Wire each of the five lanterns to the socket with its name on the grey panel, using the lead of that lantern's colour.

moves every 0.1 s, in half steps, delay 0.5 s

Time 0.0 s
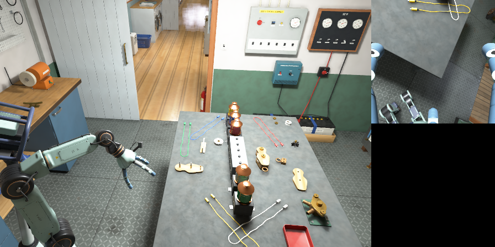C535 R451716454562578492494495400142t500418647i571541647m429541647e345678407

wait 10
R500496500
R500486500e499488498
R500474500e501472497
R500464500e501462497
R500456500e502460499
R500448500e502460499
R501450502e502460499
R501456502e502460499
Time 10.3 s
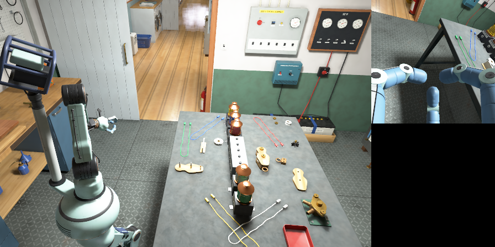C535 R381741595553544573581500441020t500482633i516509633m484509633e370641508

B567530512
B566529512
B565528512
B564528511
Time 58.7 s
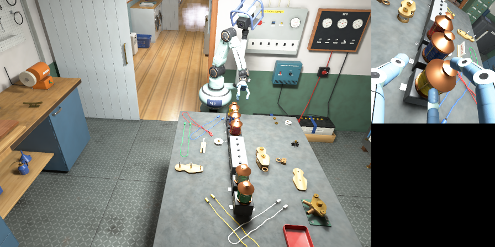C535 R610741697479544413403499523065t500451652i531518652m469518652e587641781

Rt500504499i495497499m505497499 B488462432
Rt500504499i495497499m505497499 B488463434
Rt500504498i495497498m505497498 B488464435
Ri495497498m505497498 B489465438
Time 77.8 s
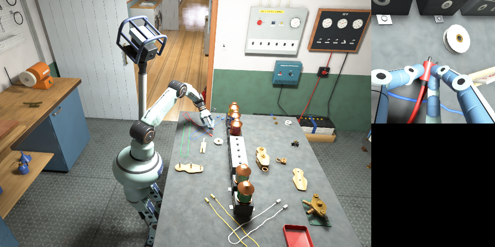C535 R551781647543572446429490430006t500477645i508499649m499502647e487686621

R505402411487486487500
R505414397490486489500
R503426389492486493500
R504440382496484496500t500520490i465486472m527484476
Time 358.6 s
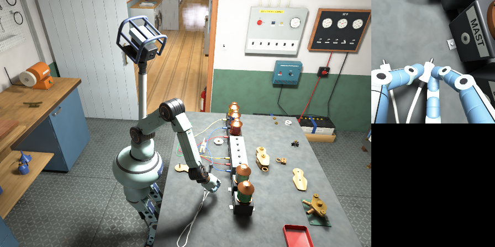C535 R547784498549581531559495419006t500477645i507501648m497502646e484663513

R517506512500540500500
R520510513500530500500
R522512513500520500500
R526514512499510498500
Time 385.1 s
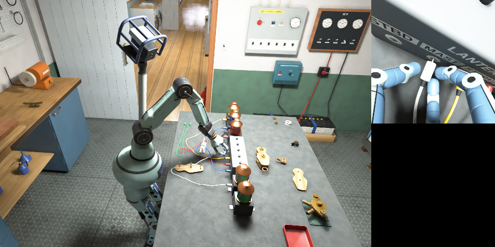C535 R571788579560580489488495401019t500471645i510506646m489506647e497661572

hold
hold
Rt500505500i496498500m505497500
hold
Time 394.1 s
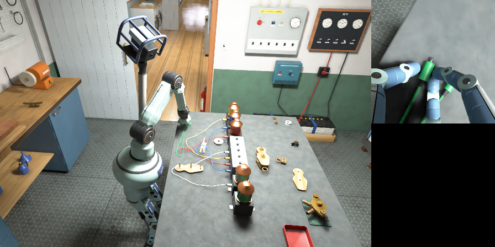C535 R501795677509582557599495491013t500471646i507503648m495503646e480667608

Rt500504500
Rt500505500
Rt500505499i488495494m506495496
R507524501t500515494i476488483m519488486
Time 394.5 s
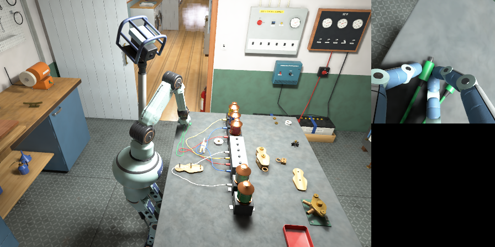C535 R501795677508581558600496491011t500473646i508503648m496503647e480667609

Rt500525487i466482470m529482473
Rt500527486i464483467m531482470
R509520500t500524488i466484469m529483472
R509510500t500522490i467485472m527484475
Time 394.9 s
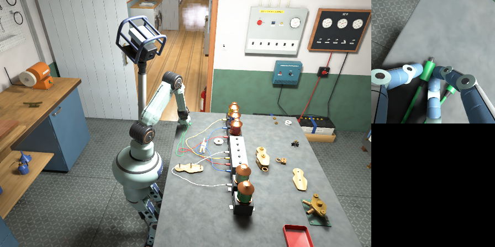C535 R501796677508581559600497491010t500475646i508503649m496504647e480667609

R511498499t500521490i468485473m526485476
R521484496498506496500t500520491i469486474m526485477
R534470492501516497500i470486475m525485478
R556470479506528499500t500514495i476490483m519489485
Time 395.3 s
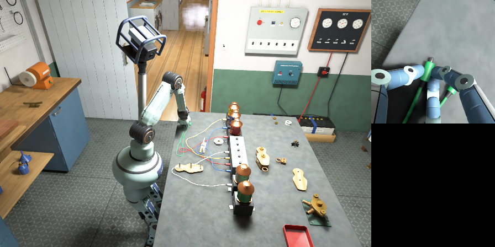C535 R500796677508581559600497491006t500477644i507500647m498501645e480667609

R577476466508538498500t500513496i477491485m518489487
R587482459506542499500
R586484453506542499500t500514494i476490483m519489485
R586486444505544497500t500516493i474488481m522487483
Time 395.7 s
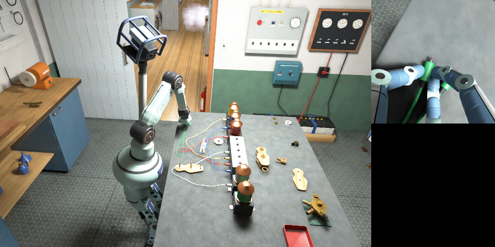C535 R504794677511581557599496488006t500477645i507500647m498502646e480666608

R583486439504544496500t500518491i472487478m524486480
R576488433503542496500t500519491i471486477m525485479
R574488428501542497500
R567490424502542499500
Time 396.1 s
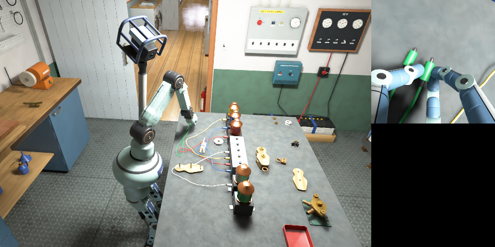C535 R521789669527578556592497461006t500477646i507501648m497502646e482663602

R562492418502544499500
R556494414499542498500
R551494410497542499500
R543496407496542502500
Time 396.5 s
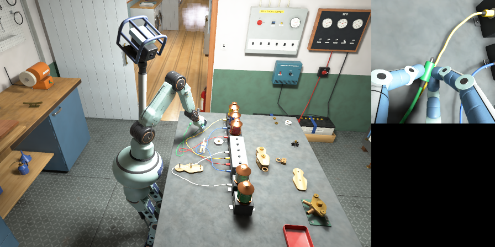C535 R539786655545576547575497433006t500478645i507501648m497502646e485662596

R535498404496544502500
R528498403497544504500
R521498403496542504500
R514500402496542506500
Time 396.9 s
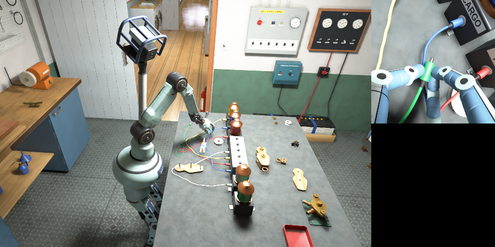C535 R553784637558576531550498413006t500477645i507501648m497502646e488661590

R508504404496540506500
R507508423498532505500
R509512446498524505500m524486479
R514516473t500516493i474488481m522487483
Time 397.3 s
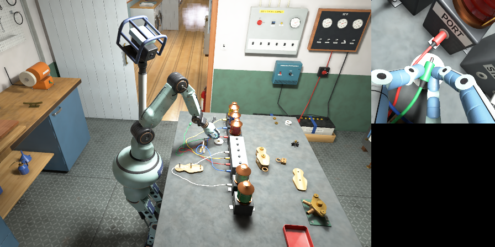C535 R561783615562577510520497402006t500477645i507501648m497502646e489659585

R516518492t500512495i478490485m518489487
R511512499
hold
hold
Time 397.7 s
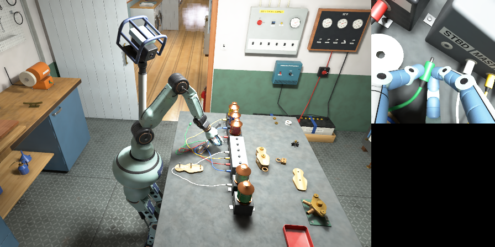C535 R563784596559580493493496400006t500477645i507501648m497502646e491658580

hold
R511500499499500498500t500513494i477490484m519489485
R521500498
R523500497
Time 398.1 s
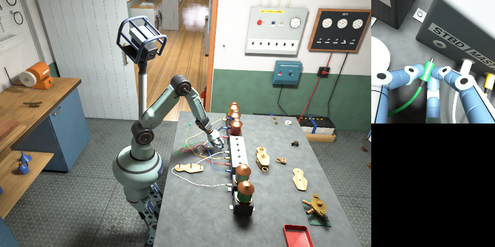C535 R566787594558581490490495401006t500477646i507501648m497502646e494661580

R521500496
R514500497
R511500499
R509498500
R506500499
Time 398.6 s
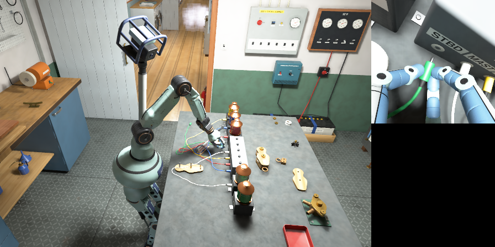C535 R568787594559580490490495401006t500477646i507501648m497502646e495662580

R506500499
R509500500t500515493i475488481m521488483
R511500499t500518492i473487479m524486481
R511500499t500519491i471486476m526485478
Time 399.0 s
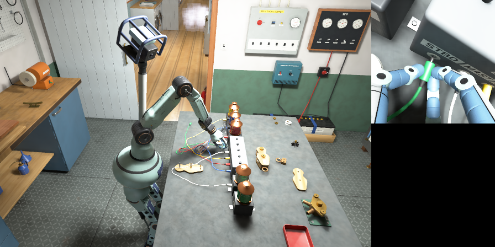C535 R571787593559580490490495401006t500477645i507501648m497502646e496663579

hold
hold
R504500500
R502500499
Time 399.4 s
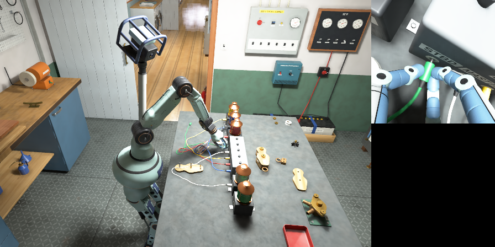C535 R572787593559580490490495401006t500477645i506501647m496502646e497663579

R500500500
R498500501
hold
Rt500513494i477489483m520488484
Rt500513495i478490485m519489486
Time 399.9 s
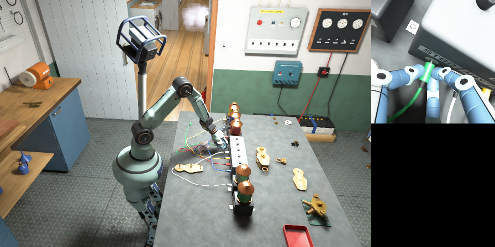C535 R573787593559580490491495401006t500478645i506501647m496502646e497663579

hold
Rt500495500i495499496m503498497
Rt500489499i505505500m494503500
Rt500491498
Rt500492499i503504500m495504501
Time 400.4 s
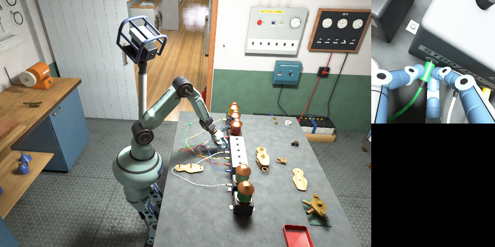C535 R573787593559580490490495401006t500478645i506501647m496502646e497663579

Rt500500501i501502500
Rt500502502
hold
Rt500502501
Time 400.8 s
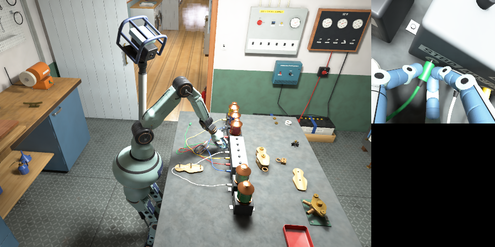C535 R572787593559580490490495401011t500473645i507501647m495502646e497663579

hold
hold
hold
R499504498
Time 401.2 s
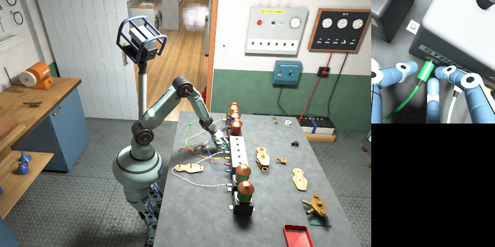C535 R572787593559580490490495401021t500468645i510506647m490506647e497663579

R499506498
R498506501
R499504503
R499502503
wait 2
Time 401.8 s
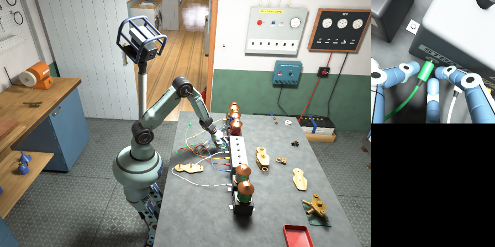C535 R572787593559580490490495401019t500470646i510506647m490506647e497663579

Rt500504501i495497500m505497500
hold
Rt500505500i495497499
Rt500506499i496498499m504498499
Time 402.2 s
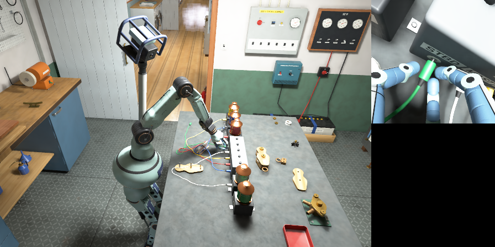C535 R572788594559580490490495401019t500470646i510506647m490506647e497664579

Rt500502499i498499499m502499499
Rt500515494i481490487m519490487
Rt500527486i467481470m533482470
Rt500536477i460477453m540478454
Rt500534478i460478454m539479455
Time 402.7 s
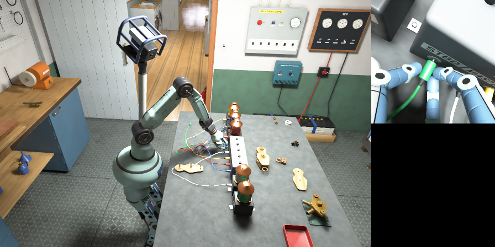C535 R572788594559580490490495401012t500473647i507504647m493504647e497664579

Rt500534478
Rt500534478i460477453m539479454
R502500499t500535477i459477451m540478452
R505500497i459477450m540478451
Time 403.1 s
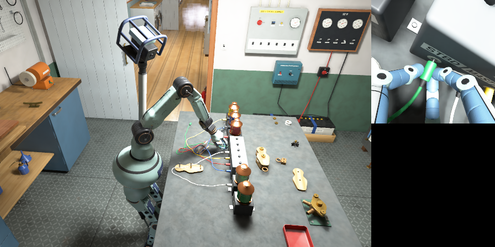C535 R572788594559580490490495401006t500477646i506502647m495502646e497664579

R510500497
R514500497
R518500496
R521500496
R519500497
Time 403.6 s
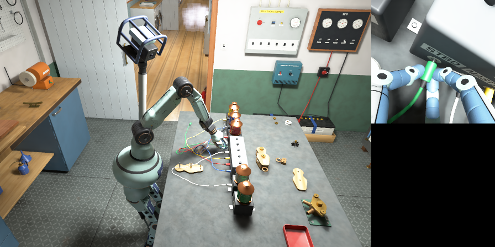C535 R572788594559580490490495401005t500478645i505502646m496501646e497664580

R516500496
Ri460477451
R514500497501502497500t500535476
R510500497
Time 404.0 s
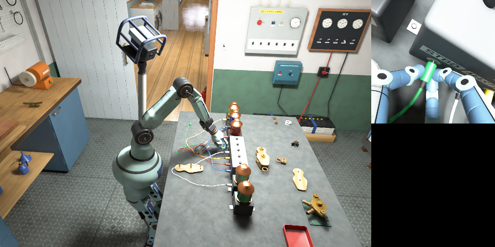C535 R573788594559580490491495401005t500478645i504502646m495501646e498664579

R504498498
R501498497
R499500498
hold
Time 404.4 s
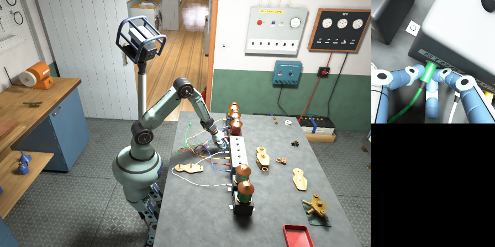C535 R574788594558581491491495401005t500478645i504502646m495501646e498665579

hold
Rt500519490i470483472m530484473
Rt500484500i504503501m496504501
Rt500479499
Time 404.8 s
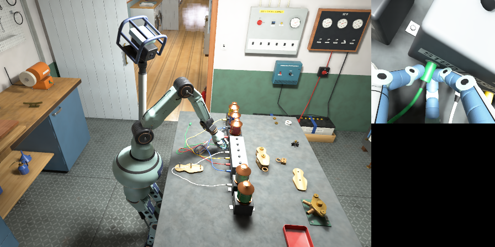C535 R574788594559580491491495401005t500479645i504502646m495501646e498664579

Rt500479498
Rt500491500
Rt500505502
Rt500511502
